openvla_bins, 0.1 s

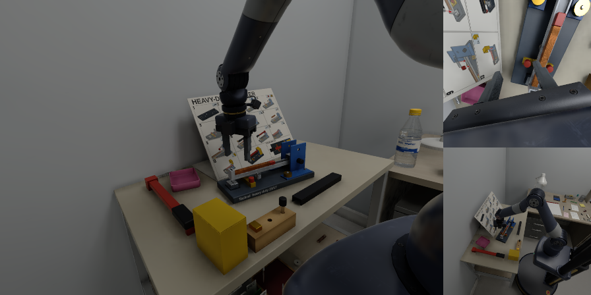R 47 20 628, 9 91 40, 81 17 -56, 59. Camera 318, -8 -95 -31

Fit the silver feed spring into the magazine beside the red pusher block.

108 131 130 130 105 119 165
